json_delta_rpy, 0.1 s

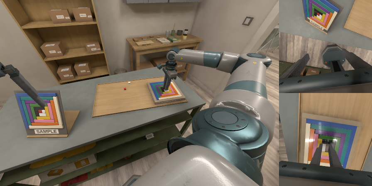R 451 -593 921, 0 0 -100, 88 -47 0, 23. L 493 123 1184, 0 0 -100, 0 -100 0, 128. Base. Head -40 44. Camera 117 -55 1440, 55 -46 -69, -64 -77 0

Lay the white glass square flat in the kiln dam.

{"right": {"position": {"x": 20.8, "y": 11.3, "z": 0.2}}}
